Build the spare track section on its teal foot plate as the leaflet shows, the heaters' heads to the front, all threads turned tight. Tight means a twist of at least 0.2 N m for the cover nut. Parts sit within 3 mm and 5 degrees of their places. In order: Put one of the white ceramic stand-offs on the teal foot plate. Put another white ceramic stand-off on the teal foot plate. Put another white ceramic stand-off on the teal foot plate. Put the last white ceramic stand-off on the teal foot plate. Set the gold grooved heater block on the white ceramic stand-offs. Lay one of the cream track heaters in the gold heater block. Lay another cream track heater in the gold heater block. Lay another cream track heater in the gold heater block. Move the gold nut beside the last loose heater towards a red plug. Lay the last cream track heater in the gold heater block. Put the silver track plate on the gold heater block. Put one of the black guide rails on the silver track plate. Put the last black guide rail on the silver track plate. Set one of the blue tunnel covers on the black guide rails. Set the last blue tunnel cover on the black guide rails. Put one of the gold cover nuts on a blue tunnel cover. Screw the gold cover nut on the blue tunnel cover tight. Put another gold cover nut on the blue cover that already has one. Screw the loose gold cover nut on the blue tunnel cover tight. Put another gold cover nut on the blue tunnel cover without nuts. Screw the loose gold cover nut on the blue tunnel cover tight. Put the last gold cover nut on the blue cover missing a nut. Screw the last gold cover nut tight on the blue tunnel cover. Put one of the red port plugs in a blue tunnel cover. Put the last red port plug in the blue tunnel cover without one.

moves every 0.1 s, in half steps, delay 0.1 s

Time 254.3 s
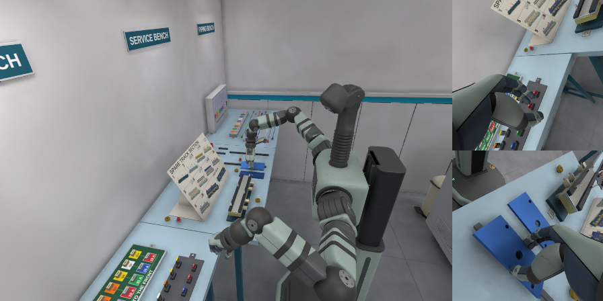C528 R530702574507595531475532409043t513515604i519570605m505572605r491534550e588622571 L487670388499600500575501434024t513479604i519443605m505443605r492466555e554638336

R507494509t503529490i499485498m500482496r500501498
R506484507t503530490
R505480504
Rt504532489i499483498m500480495r500501499
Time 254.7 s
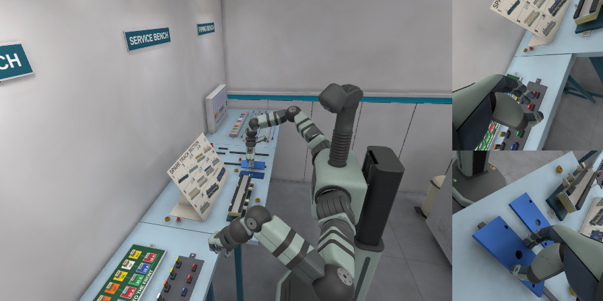C528 R531700576508595531475532409042t512516604i519570605m505572605r491535548e589620570 L486669389499600500575501434024t513479604i519443605m505443605r492466555e554638336

Rt504533488
R501496498t503530488m499476494
hold
R503500499
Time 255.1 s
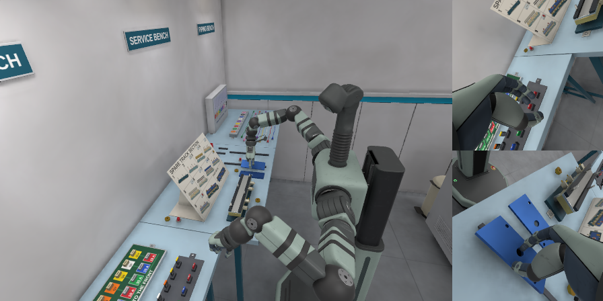C528 R531699576508595531475532409031t513522604i518553604m505578606r491536548e589620570 L486669389499600500575501434024t513479604i519443605m505443605r492466555e554638336

R503504499
R503504499t502523491i500502500m501476495
R502502501t500506499i501512502m501486498r500499503
Rt499485501i501522502m501497499r500499504
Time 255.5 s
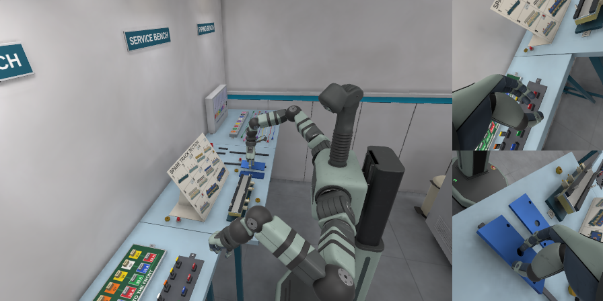C528 R531700576508595531475532409033t514521604i519557604m505578606r491536548e589620570 L486669389499600500575501434024t513479604i519443605m505443605r492466555e554638335

Rt499478501i501522501m500502499r500498506
Rt499478500i501516500m500505500r500499506
Rt500488499i501507499r500499504
Ri500502500
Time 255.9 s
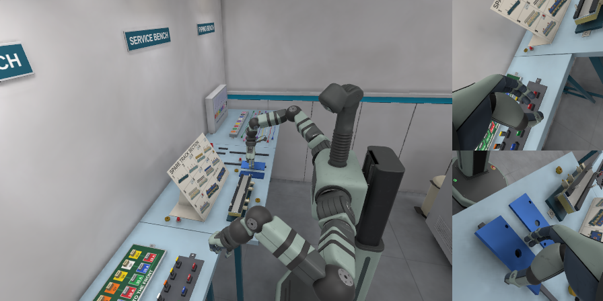C528 R531700576508595531475532409068t513499605i520580605m505579605r491534555e589620570 L486670389499600500575501434024t513479604i519443605m505443605r492466555e554638335

hold
R503500499493500502500
R502500501483500504500
R503502503476500508500
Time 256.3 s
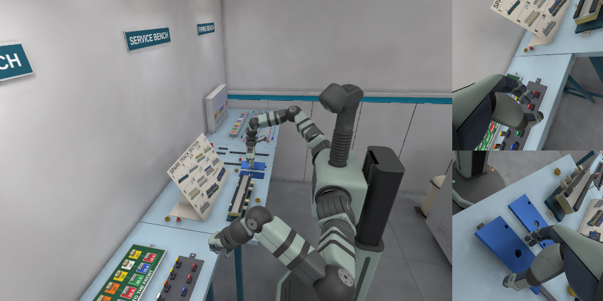C528 R531700576507596526475527407069t513498604i520580606m505580606r491534556e589621571 L486670388499600500575501434024t513479604i519443605m505443605r492466555e554638335

R505502504471498508500
R503502503469498508500
R501502503471500508500
R501500503478500507500
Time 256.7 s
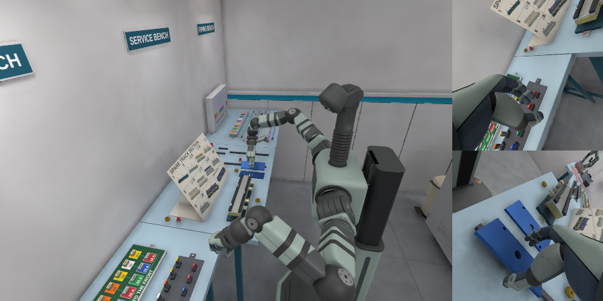C528 R531701576502600506475507403069t513498604i520580606m505580606r491534556e589624572 L486669389499600500575501434024t513479604i519443605m505443605r492466555e554638335

hold
hold
hold
R503500499
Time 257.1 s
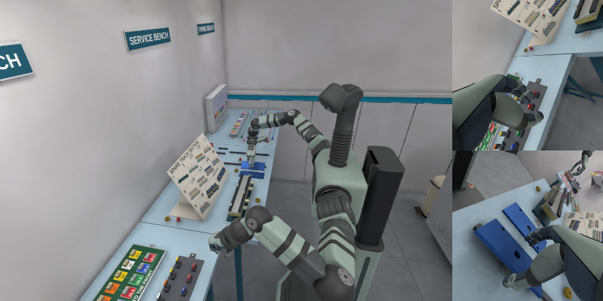C528 R531701576499600499475499403069t513498604i520580606m505580606r491534556e589626573 L486670389499600500575501434024t513479604i519443605m505443605r492466555e554638335

hold
R503502499
hold
hold
R503498499
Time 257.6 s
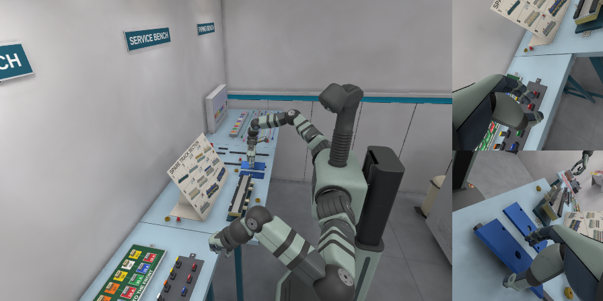C528 R531701576500600500475500403069t513498604i520580606m505580606r491534556e589627573 L486670389499600500575501434024t513479604i519443605m505443605r492466555e554638335

hold
R503500499
R504510500
R506518500500502500500
R505518504
R504514506
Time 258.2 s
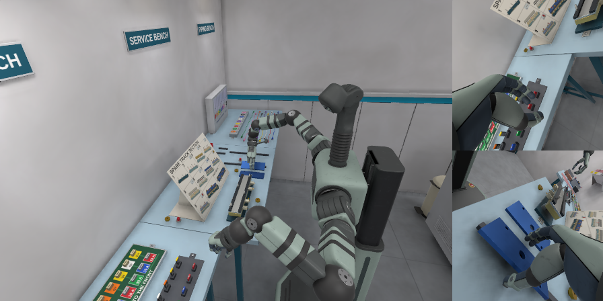C528 R532704576500600500474500403069t513498604i520580606m505580606r491534556e590628573 L486670389499600500575501434024t513479604i519443605m505443605r492466555e554638335

R505508508e493496495
R505502508
R505498508i500499500
R505498510
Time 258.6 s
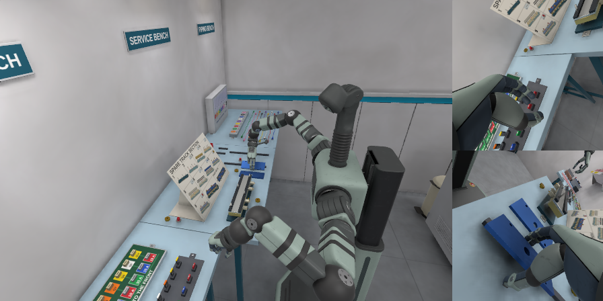C528 R532705578500600499474499403070t513498604i520581605m505581605r491534556e589627573 L486670388499600500575501434024t513479604i519443605m505443605r492466555e554638335

R504496508
R503492503m500498500
R502490501
R503490499i500498500
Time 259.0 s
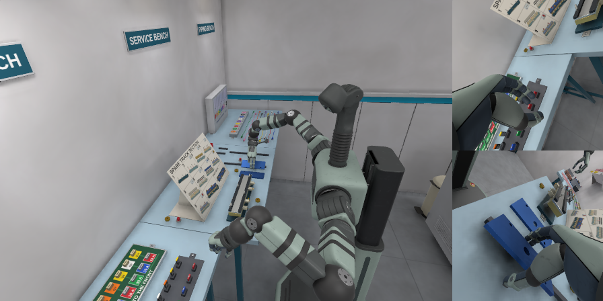C528 R532704579500600500474500403069t513498604i520580605m505580605r491534556e589627573 L486670389499600500575501434024t513479604i519443605m505443605r492466555e554638335

Ri500499500
hold
Rm500500499
Rm500501500
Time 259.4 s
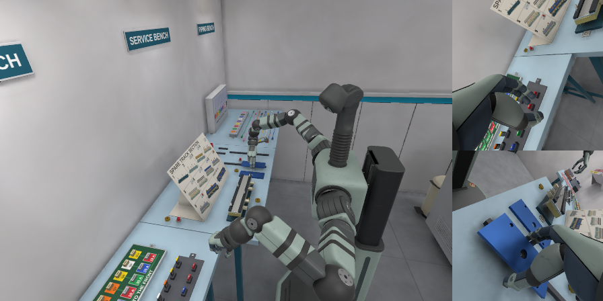C528 R533704579500600500474500403068t513498604i520579605m505579605r491534556e589626573 L486670389499600500575501434024t513479604i519443605m505443605r492466555e554638336

Rt500501500
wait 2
R500498500
hold
R503498499
hold
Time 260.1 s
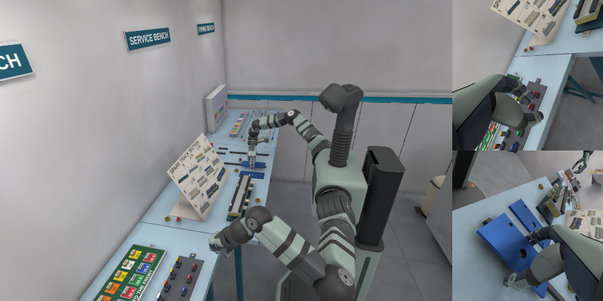C528 R532703579500600500474500403068t513499604i520579605m505580605r491534556e589626573 L486670389499600500575501434024t513479604i519443605m505443605r492466555e554638335

hold
R501500496
R500500494500502500500
hold
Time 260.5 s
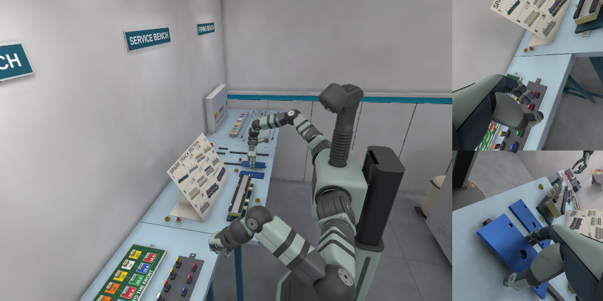C528 R532704578500600500474500404068t513499604i520579605m505580605r491534556e589626573 L486670389499600500575501434024t513479604i519443605m505443605r492466555e554638335

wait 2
Rt500506501i500497500m500497500
Rt500507501i500495500m500495500
Rt500506500i500495500
Ri500495500m500495500
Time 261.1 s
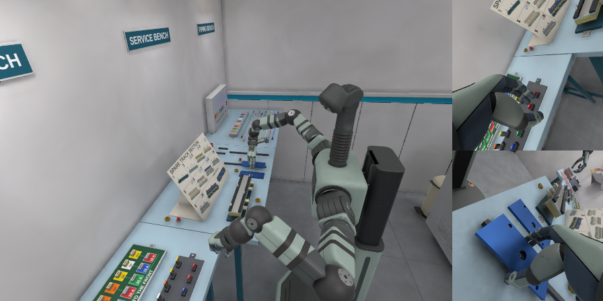C528 R532704578500600500473500404059t513504605i520576605m505577605r491534556e590627573 L486670389499600500575501434024t513479604i519443605m505443605r492466555e554638335

Rt500503500i501500500m500495500
Rt500499500i500501500m500495500
Rt500504500i500498500m500499500
Rt500514499i499493500m500495499r500500498
Rt501522498i499489500m500492499
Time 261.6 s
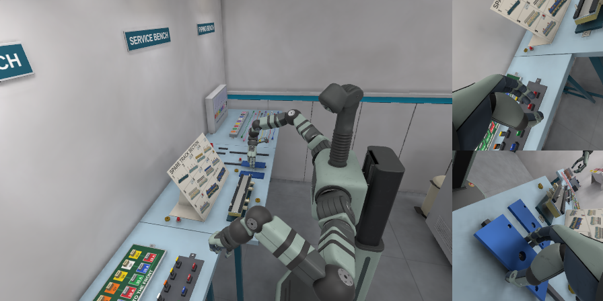C528 R532704578500600500473500404054t513507604i520573605m505573605r491534555e590627573 L486670389499600500575501434024t513479604i519443605m505443605r492466555e554638335

Rt501523497i499489499m500490498r500500497
Rt501523497i499488499m500488498
Rr500500498
Rr500500498
Rr500500498
R503492499
R503478499r500501498
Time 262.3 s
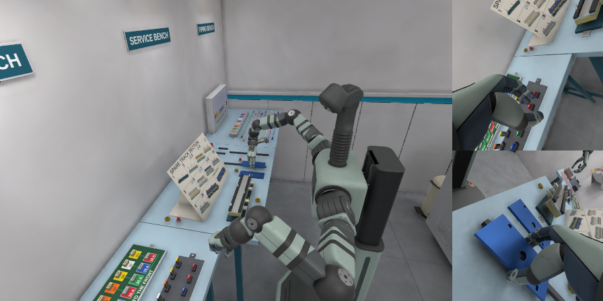C528 R532704578500600500473500404053t513507605i520572605m505573605r491534551e590627573 L486670389499600500575501434024t513479604i519443605m505443605r492466555e554638335

R500460494500504500500
R498444482500510500500
R493444467500522500500r500501498
R488456453500534500500
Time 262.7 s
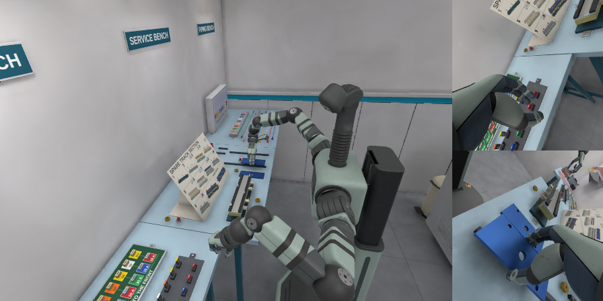C528 R532695576500600500468500405053t513507605i520572605m505572605r491535549e595623573 L486670389499600500575501434024t513479604i519443605m505443605r492466555e554638335

R487468444500540500500
R484474441500542500500
R482474440500544500500
R482474440500544500500
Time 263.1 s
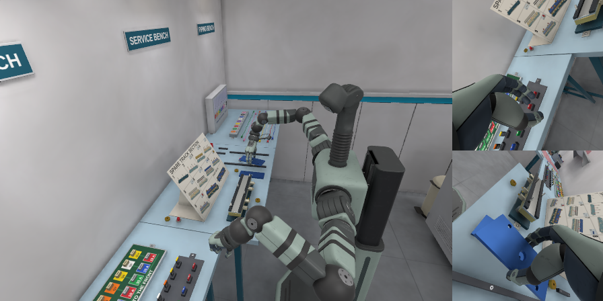C528 R528689565500600500444500417053t513507605i520572605m505572605r491535547e604626576 L487669389499600500575501434024t513479604i519443605m505443605r492466555e554638335

R484474441500544500500
R484474441499544502500
R484476441499544502500
R482476440498542499500
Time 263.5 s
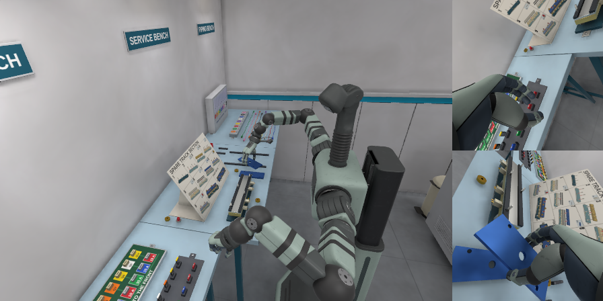C528 R524683552500600500420500440053t513507605i520572605m505572605r491535547e609628577 L486670389499600500575501434024t513479604i519443605m505443605r492466555e554638336

R483476438498542499500
R483476438500544500500
R484474441500544500500
R484474441499542502500
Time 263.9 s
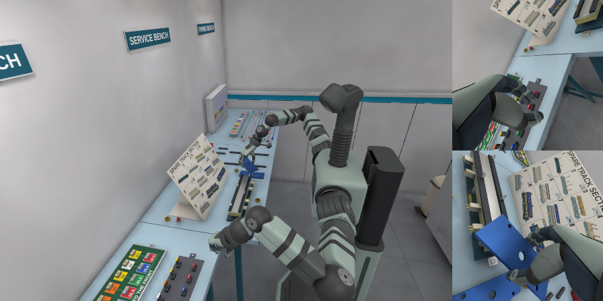C528 R520678537501600500404501473053t513507605i520572605m505573605r491535547e602618573 L486670389499600500575501434024t513479604i519443605m505443605r492466555e554638336

R485476439499542502500
R483476438498544499500
R482480440498544499500
R484490441500542500500
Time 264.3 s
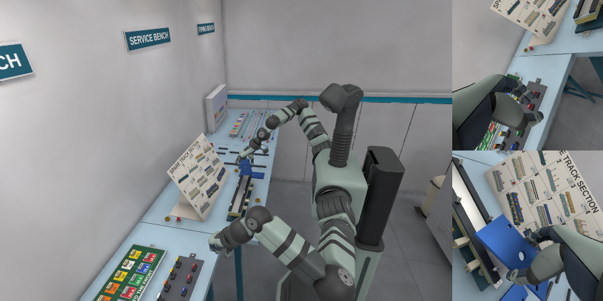C528 R516674525500600500400500501053t513507605i520572605m505572605r491535547e593607564 L486670389499600500575501434024t513479604i519443605m505443605r492466555e554638336

R490510453500534500500
R495532474497520501500
R500546494497508501500
R503548503
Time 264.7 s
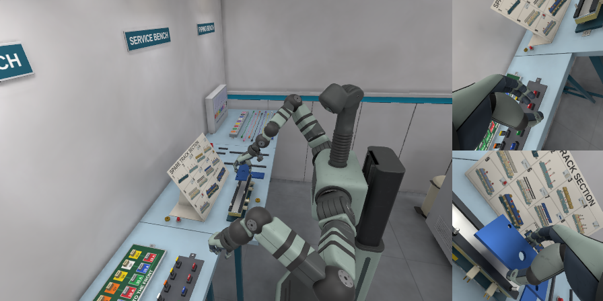C528 R513677515501600500403501525053t513507605i520572605m505572605r491535547e579600551 L486670388499600500575501434024t513479604i519443605m505443605r492466555e554638336

R504534501
R503514499500500500500
hold
hold
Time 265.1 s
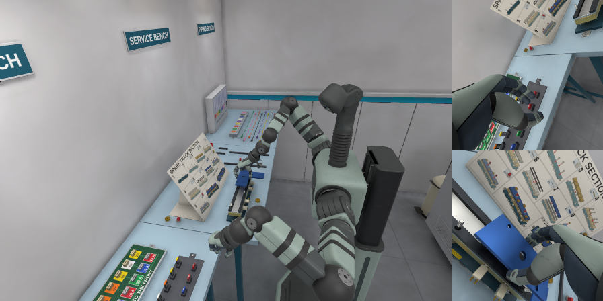C528 R513684515500600499403501526053t513507605i520572605m505572605r491535547e576601551 L486670388499600500575501434024t513479604i519443605m505443605r492466555e554638335

hold
R503498503
R503498503
R502498505
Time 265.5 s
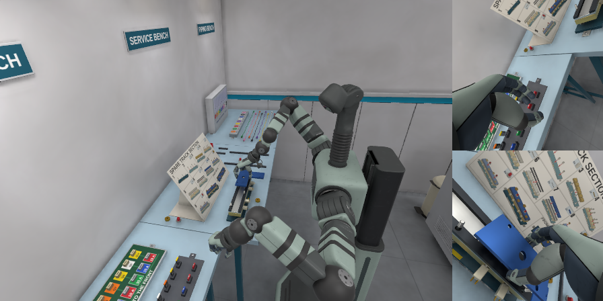C528 R513683515500600499403501526053t513507605i520572605m505572605r491535547e576601551 L486670388499600500575501434024t513479604i519443605m505443605r492466555e554638335

hold
hold
R504498501
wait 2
R506504502
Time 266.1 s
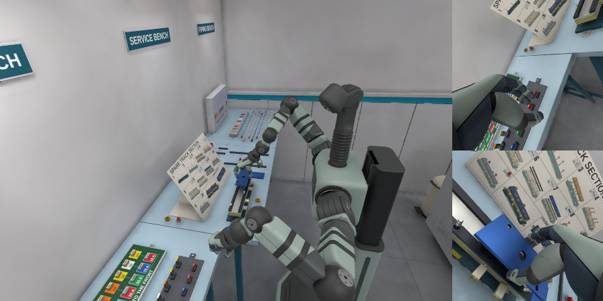C528 R513683516501600500403501526053t513507605i520572605m505572605r491535547e577602551 L486670388499600500575501434024t513479604i519443605m505443605r492466555e554638336

R507512503500502500500
R506514502
R502510501
R502504501
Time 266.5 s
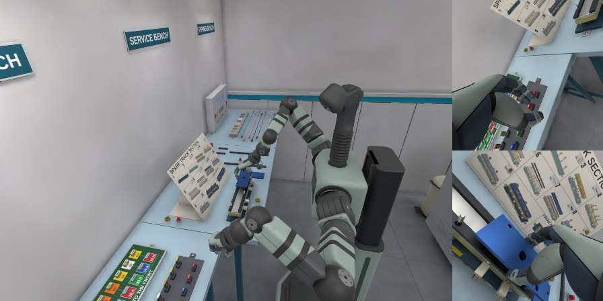C528 R514686516501600500404501527053t513507605i520572605m505572605r491535547e576602551 L486670388499600500575501434024t513479604i519443605m505443605r492466555e554638336

hold
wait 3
R503498499
hold
hold
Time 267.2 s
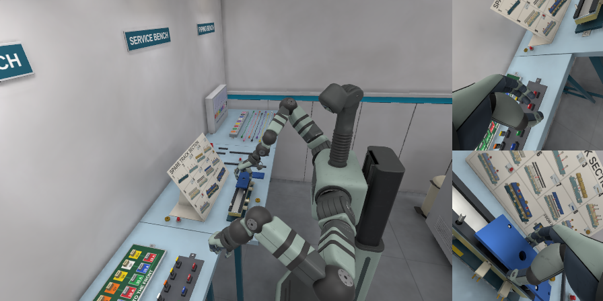C528 R514687516501600500404501527053t513507605i520572605m505572605r491535547e575603551 L486670388499600500575501434024t513479604i519443605m505443605r492466555e554638336

hold
R503504503498500499500
R502510505
R501512503e491516507
R502512501e490514505
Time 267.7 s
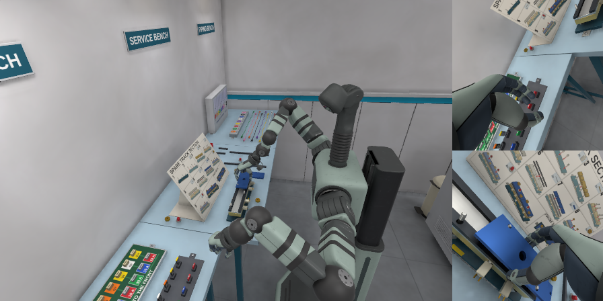C528 R514688516501600499404501527053t513507605i520572605m505572605r491535547e575603552 L486670388499600500575501434024t513479604i519443605m505443605r492466555e554638336

R502512501
R504510501
R504504501
hold
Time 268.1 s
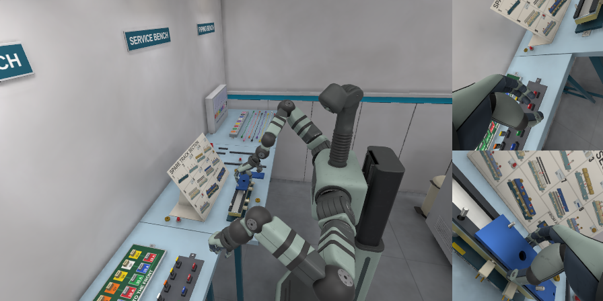C528 R513691516501600499404501527053t513507605i520572605m505572605r491535547e573605552 L486670388499600500575501434024t513479604i519443605m505443605r492466555e554638336

hold
Rt502518498i500492500m499492499r500501500
Rt500506500i500497500m500497500r500501500
Rt500499500i500501500m500501500r500499500
Rr500499500
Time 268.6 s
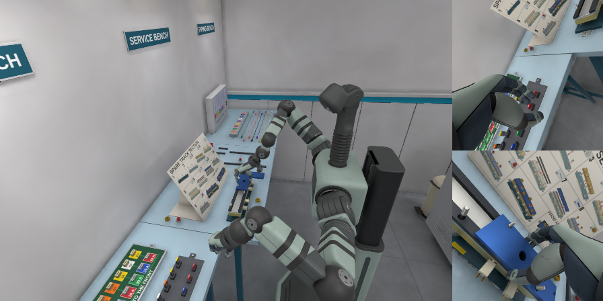C528 R514691516501600499404501527054t513506605i520573605m505573605r491536547e573606552 L486670388499600500575501434024t513479604i519443605m505443605r492466555e554638336

Ri500501500m500501500
R502500501t500499500i500501500m500501500
Rt500498500i500503500m500503500
Rt500493500i500506500m500506500r500499502
Rr500499504
Rt500496500r500499505
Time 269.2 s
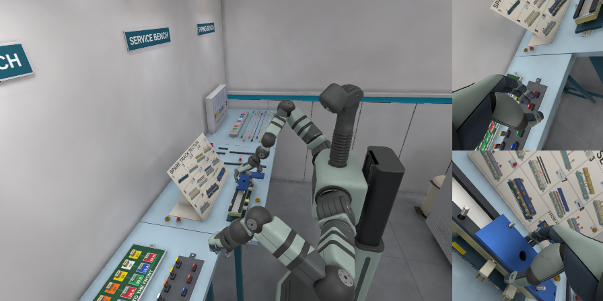C528 R513691516501600499404501527067t513499605i520579605m505579605r491534549e573606552 L486670388499600500575501434024t513479604i519443605m505443605r492466555e554638336

R504496501r500499505
R504482501r500500504
R502464501
R502456501
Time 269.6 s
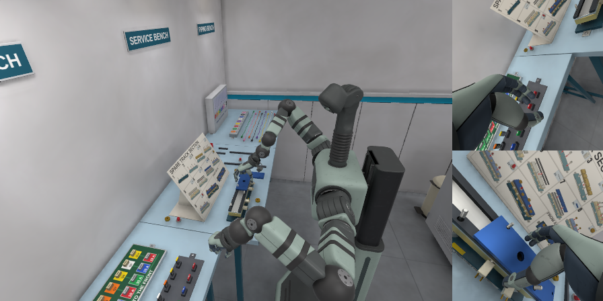C528 R514687516501600499404501527069t513498605i520580605m505580605r491534555e575604552 L486670388499600500575501434024t513479604i519443605m505443605r492466555e554638336

R504460501r500500501
R503476503
hold
R502498501
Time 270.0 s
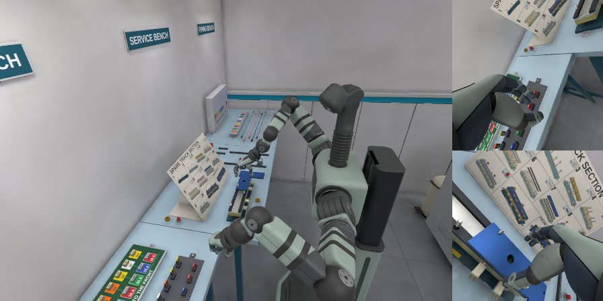C528 R514682516501600499404501527069t513498605i520580605m505580605r491534555e578601552 L486670388499600500575501434024t513479604i519443605m505443605r492466555e554638336

hold
R504496501500498500500t500501500i500497500m500498500
R504484508500492500500i500499500m500499500
R507474515500484500500t500507501i500496501m500497500r500500499
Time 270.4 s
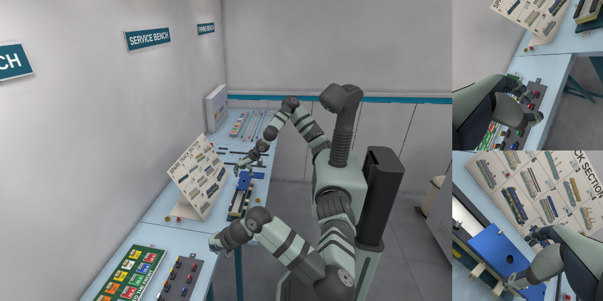C528 R514680516501600499403502524067t513499605i520578605m505579605r491534555e580601553 L486670388499600500575501434024t513479604i519443605m505443605r492466555e554638336

R513484533500466500500t500501500i500499500m500499500r501500500
R520504548500448500500t500501500i500499500r501500500
R522514555499440502500t500508500i500495500m500496500r500500499
R522516555499438502500t500499500i500501500m500499500r499500500
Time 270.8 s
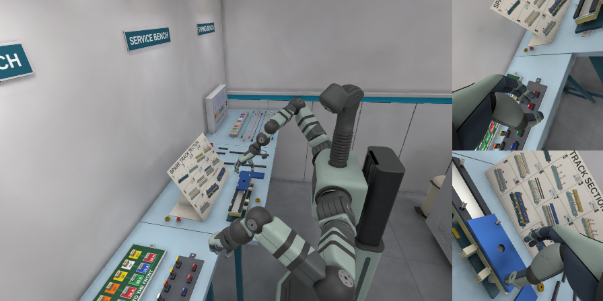C528 R516679524501600499400501496063t513501605i520577605m505578605r492534555e589607563 L486670388499600500575501434024t513479604i519443605m505443605r492466555e554638336

R521516553501436503500t500501500i500499500m500498500
R520518550502436501500t500497499i500502500m500501500r500500501
R520518550502438501500i500501500e526542521
R522516551499438502500
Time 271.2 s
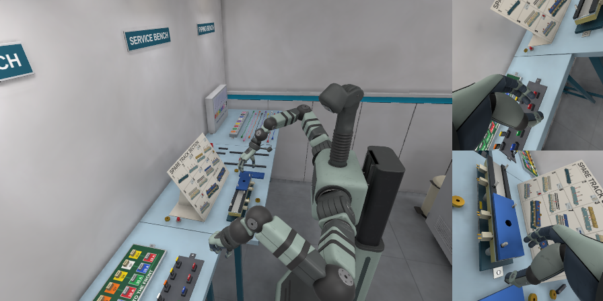C528 R520683535500600499413500451060t513503605i520576606m505576605r491534555e602621574 L487670389499600500575501434024t513479604i519443605m505443605r492466555e554638336

R522516551499438502500t500499500
R522518551500438500500
R520520550500438500500
R518522548500440500500
